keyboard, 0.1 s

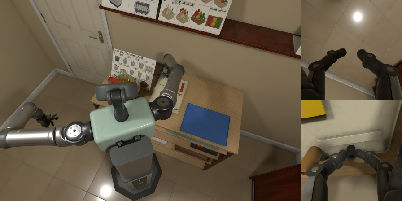R 208 1302 1111, 7 98 19, -91 -2 42, 12, tips 0 -17 145, 23 91 139, 0 13 146, -23 89 139. L -757 1275 532, -1 100 0, 19 1 -98, 19, tips 0 19 145, 23 -102 129, 0 -17 147, -23 -103 129. Base. Camera 1327, 2 85 53, 100 -3 0

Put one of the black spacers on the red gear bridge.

R> x12 ring 0 -3 2
